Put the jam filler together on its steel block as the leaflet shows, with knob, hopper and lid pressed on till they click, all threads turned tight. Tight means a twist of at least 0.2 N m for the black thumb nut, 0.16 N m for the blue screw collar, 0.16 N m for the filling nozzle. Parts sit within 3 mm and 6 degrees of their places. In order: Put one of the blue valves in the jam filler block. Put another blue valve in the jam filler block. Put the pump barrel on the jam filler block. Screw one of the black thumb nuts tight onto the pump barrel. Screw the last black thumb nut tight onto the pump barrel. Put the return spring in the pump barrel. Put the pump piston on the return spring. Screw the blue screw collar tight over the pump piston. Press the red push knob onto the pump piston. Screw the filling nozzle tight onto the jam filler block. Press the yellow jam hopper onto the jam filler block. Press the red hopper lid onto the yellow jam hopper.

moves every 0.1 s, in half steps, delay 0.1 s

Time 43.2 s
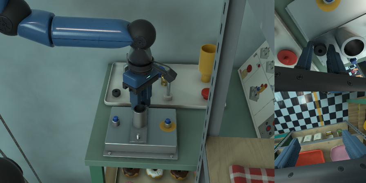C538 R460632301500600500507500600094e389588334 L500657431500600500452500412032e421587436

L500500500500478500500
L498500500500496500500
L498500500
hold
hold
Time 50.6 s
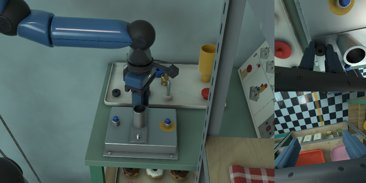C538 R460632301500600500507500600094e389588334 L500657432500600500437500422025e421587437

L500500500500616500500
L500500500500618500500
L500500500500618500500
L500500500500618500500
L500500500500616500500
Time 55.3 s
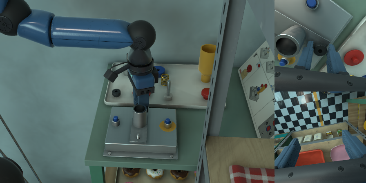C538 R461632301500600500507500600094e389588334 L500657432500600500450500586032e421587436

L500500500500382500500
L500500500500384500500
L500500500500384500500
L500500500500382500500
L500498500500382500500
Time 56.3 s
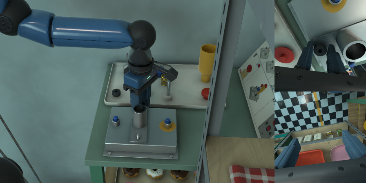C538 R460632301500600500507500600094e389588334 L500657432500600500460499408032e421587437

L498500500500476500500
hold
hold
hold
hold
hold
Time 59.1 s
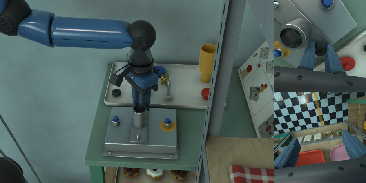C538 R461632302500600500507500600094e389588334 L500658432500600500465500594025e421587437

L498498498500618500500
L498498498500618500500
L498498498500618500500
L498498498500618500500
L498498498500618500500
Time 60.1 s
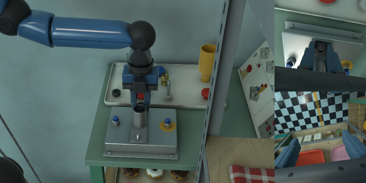C538 R461632302500600500507500600094e389588334 L500658431500600500595500470025e421587436

L500498498500618500500
L500498498500618500500
L500498498500610500510
L500498498500570500507
hold
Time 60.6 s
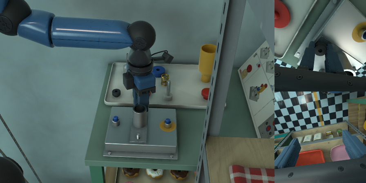C538 R461632302500600500507500600094e389588334 L500658432500600500528500404025e421587436

hold
L500500500500500500500
L500500500
hold
hold
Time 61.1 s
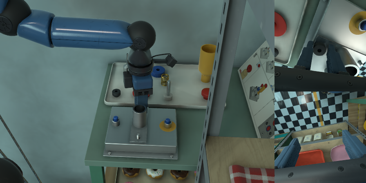C538 R460632301500600500507500600094e389588334 L500658431500600500518500402032e421587436

hold
hold
L500500500500454500500
L500500500500410500500
L500500500500396500500
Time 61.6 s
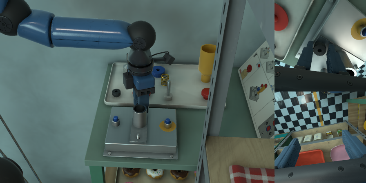C538 R460632301500600500507500600094e389588334 L500658431500600500549500413032e421587436

L498500500500394500500
L498500500500392500500
L500498500500394500500
L500498500500394500500
L500500500500394500500
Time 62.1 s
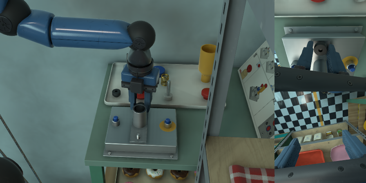C538 R460632301500600500507500600094e389588334 L500658431500600500600500496032e421587436

L500500500500394500500
L500500500500394500500
L500500500500394500500
L500500500500394500500
L500498500500392500500
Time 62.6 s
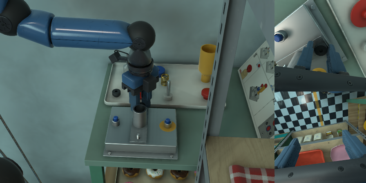C538 R461632301500600500507500600094e389588334 L500658431500600500557500582032e421587436

L500498500500400500468
L500500500500438500500
hold
hold
hold
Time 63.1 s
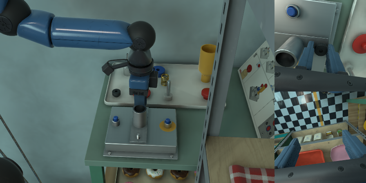C538 R461632302500600500507500600094e389588334 L500658432500600500513500599026e421587436

hold
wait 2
L498498498498548500500
L498498498498596500500
L498498498500614500500
L498498498500616500500
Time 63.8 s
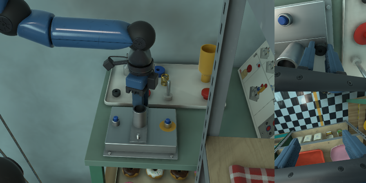C538 R461632302500600500507500600094e389588334 L500658432500600500555500583026e421587436

L498498498500618500500
L500498498500618500500
L500498498500616500500
L500498498500616500500
L500498498500616500500
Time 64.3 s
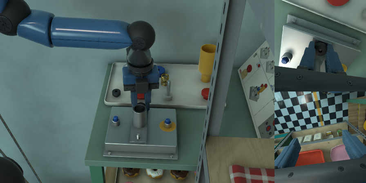C538 R461632302500600500507500600094e389588334 L500658432500600500599500489026e421587437

L500498498500612500500
L500498498500590500500
L500498498500564500500
L500498498500536500500
hold
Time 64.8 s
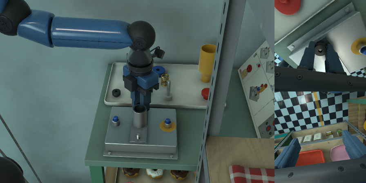C538 R460632302500600500507500600094e389588334 L500658431500600500562500421026e421587437

hold
L500498500500502500510
L500498500500502500506
hold
L500500500
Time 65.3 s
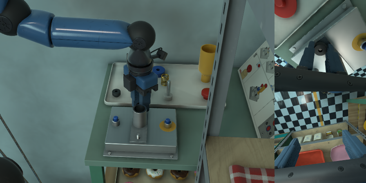C538 R461632301500600500507500600094e389588334 L500658431500600500559500419036e421587436

L500498500
L500480500
L498462500500496500505
L494466506500470500500
L492478510500442500500
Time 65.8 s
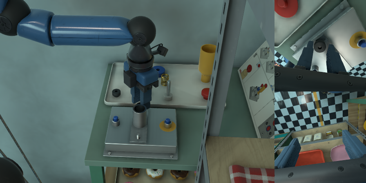C538 R461632301500600500507500600094e389588334 L500654431500600500560500420032e420587437

L490490514500418500500
L488500518500404500500
L486504520500398500500
L486504518500396500500
L486504518500396500500
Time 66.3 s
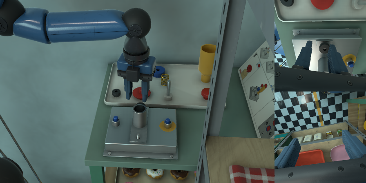C538 R461632301500600500507500600094e389588334 L496651436500600500600500494037e416588437

L488504518500396500500
L486504518500396500500
L486504518500398500500
L486502518498398500500
L488502518498396500500
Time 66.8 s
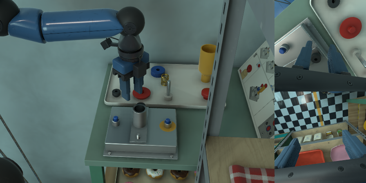C538 R460632301500600500507500600094e389588334 L493653441501600500560500580037e413588438

L488504520500396502500
L486504518500398502500
L486504518500396500500
L486504518500396500500
L488502518500398500500
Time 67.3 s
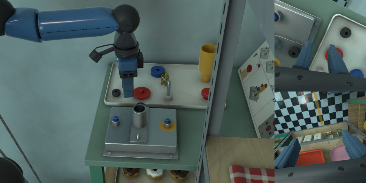C538 R461632301500600500507500600094e389588334 L489654446500600500466500594037e410589438

L488502518500396500500
L486504518500396500500
L486504518500396500500
L488504518500398500500
L488504518500398500500
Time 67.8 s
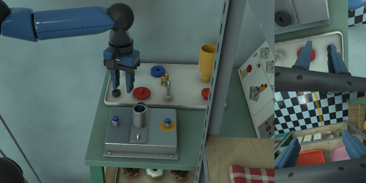C538 R460632301500600500507500600094e389588334 L486655451500600500403500524037e407589438

L486504518500396500500
L486502518500396500500
L486504520500398500500
L486504518500400500500
L488508516500404500500
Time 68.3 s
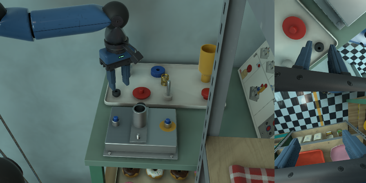C538 R460632301500600500507500600094e389588334 L482656456500600500426500433037e405589437

L490512514500412500500
L492518512500436500500
L494520508500462500500
L498512502500482500500
L500504500
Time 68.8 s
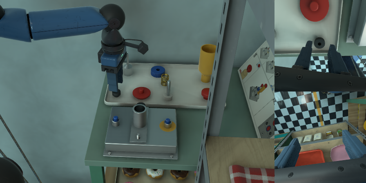C538 R460632301500600500507500600094e389588334 L480660459500600500478500402037e404589437

L500500500
hold
L500502500
L500514500
L500526502
L500530502
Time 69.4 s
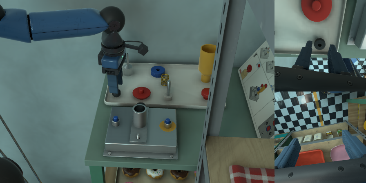C538 R460632301500600500507500600094e389588334 L480662459500600500479500402037e405589437

L500526500
L500516500
hold
hold
L500500500500500500463
hold
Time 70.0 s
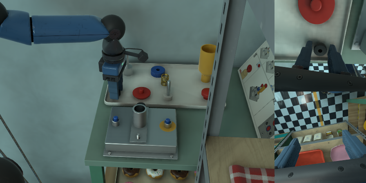C538 R460632301500600500507500600094e389588334 L480667460500600500479500402037e406589438

hold
hold
hold
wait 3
L498478500
L500456496
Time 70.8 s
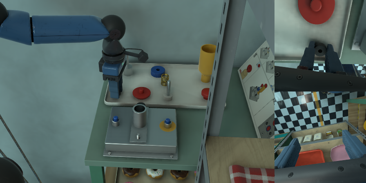C538 R460632301500600500507500600094e389588334 L480667460500600500479500402026e405589437

L508440478500504500500
L515432454500508502500
L523436422500514502500
L533446398500520500500
L539452386500524500500
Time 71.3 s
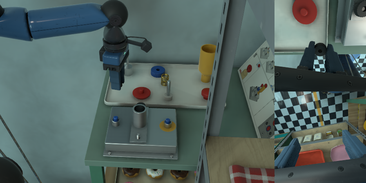C538 R460632302500600500507500600094e389588334 L484650447500600501471501404026e405589437

L539454382498524502500
L539454380498522502500
L539456384498522500500
L535474396498520500500
L527502412498518500500
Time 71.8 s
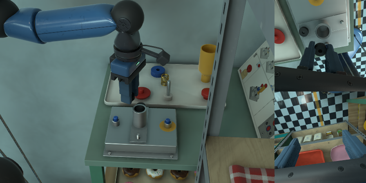C538 R461632302500600500507500600094e389588334 L495638415500600501451501413026e419588434

L519540438498512500500
L512568466498506500500
L506566486
L502548496
L500526500
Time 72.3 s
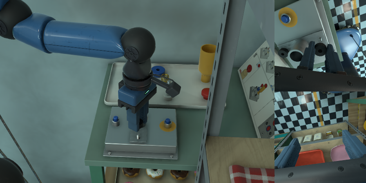C538 R461632301500600500507500600094e389588334 L498651403499600500445500417026e424587431

hold
hold
hold
L500502500
L500508500500502500500
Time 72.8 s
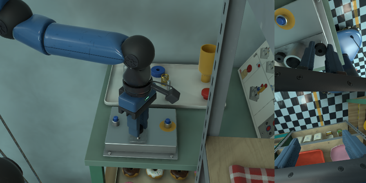C538 R460632301500600500507500600094e389588334 L498653403500600500445500417026e424587431

L500510500
L500510500
L500510500
L500510500
L500512500
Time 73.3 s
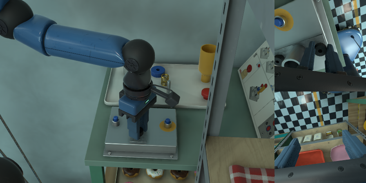C538 R461632301500600500507500600094e389588334 L498655404500600500444500417026e424586431

L500510500
L500504500
hold
hold
L500504500500550500500
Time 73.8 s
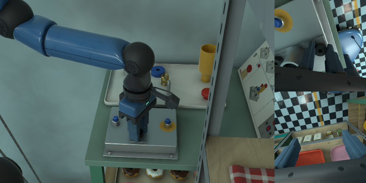C538 R460632302500600500507500600094e389588334 L498657404500600500444500417026e424586431

L500502500500598500500
L500502500500616500500
L500502500500618500500
L500502500500618500500
L500502500500620500500
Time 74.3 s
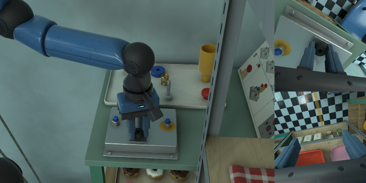C538 R460632301500600500507500600094e389588334 L498657404500600500400500494026e424586431

L500502500500618500500
L500502500500618500500
L500502500500618500500
L500502500500618500500
L500502500500618500500
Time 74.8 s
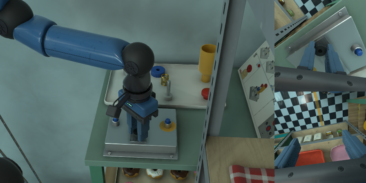C538 R460632301500600500507500600094e389588334 L498657404500600500451500587026e424586431

L500502500500620500500
L500502500500620500500
L500502500500618500500
L500502500500618500500
L500504500500618500500
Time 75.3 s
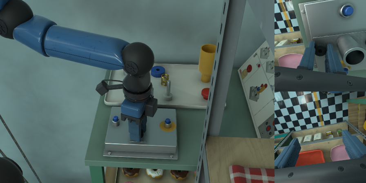C538 R460632301500600500507500600094e389588334 L498657404500600500557500582026e424587431

L500504500500618500500
L500504500500618500500
L500504500500618500500
L500504500500618500500
L500504500500620500500
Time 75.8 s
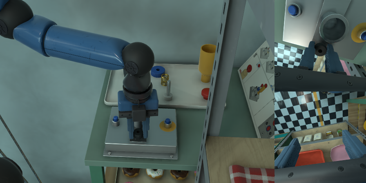C538 R460632301500600500507500600094e389588334 L498657404500600500599500486026e424586431

L500504500502620500500
L500504500500618500500
L500504500500618500500
L500504500500618500500
L500504500500610500510
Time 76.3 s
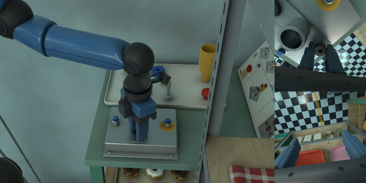C538 R460632301500600500507500600094e389588334 L498657404500600500541500409026e424586431

L500504500500570500506
hold
hold
L500500500
hold
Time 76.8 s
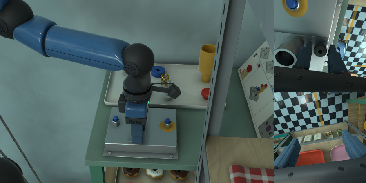C538 R461632301500600500507500600094e389588334 L498658404500600500489500401032e424586431

hold
hold
hold
hold
L500498500500452500500
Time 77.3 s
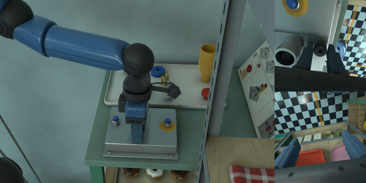C538 R460632301500600500507500600094e389588334 L498657404500600500489500401032e424586431

L500496500500402500500
L498496500500384500500
L498498500500382500500
L500500498500384500500
L500500498500382500500
